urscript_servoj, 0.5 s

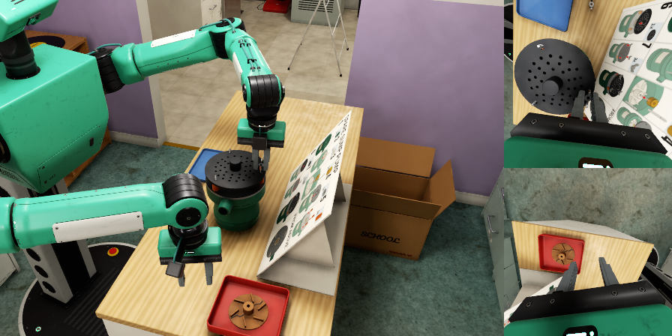R joints 112 33 -109 79 -72 86 -78, 688 -216 179, 1 0 -100, -86 -50 -1, 42. L joints 108 28 -97 81 105 -93 161, 661 137 205, 0 1 -100, 95 32 0, 14. Torso joints 604. Base. Camera 1014 -631 873, -34 70 -63, 90 45 1
servoj([1.9474, 0.5770, -1.9064, 1.3813, -1.2485, 1.5019, -1.3563]) # right
rq_move(157) # right
servoj([1.8774, 0.4863, -1.7003, 1.4218, 1.8256, -1.6286, 2.8167]) # left
rq_move(223) # left
set_torso([0.604])
set_base([0.000, 0.000, 0.0000])

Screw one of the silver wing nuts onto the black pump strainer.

servoj([1.8643, 0.4905, -1.7037, 1.4305, 1.8153, -1.6154, 2.8203]) # left
rq_move(255) # left
set_base([0.000, 0.000, -0.0002])
